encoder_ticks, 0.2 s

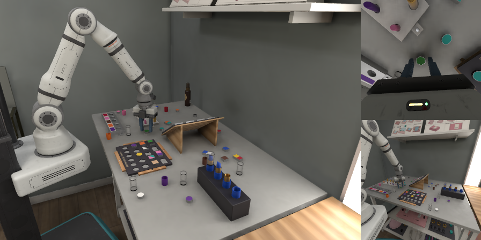R joints 17 22 125 0 33 -47, 460 -125 22, 0 0 -100, 50 -87 0, 37. Torso joints 438. Base. Camera -196 -1058 567, 63 66 -40, 72 -69 1
2246,2299,3469,2048,2422,1509,37,438,0,0,2048

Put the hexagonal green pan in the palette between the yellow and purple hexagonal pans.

2246,2304,3470,2048,2416,1507,20,438,0,0,2048
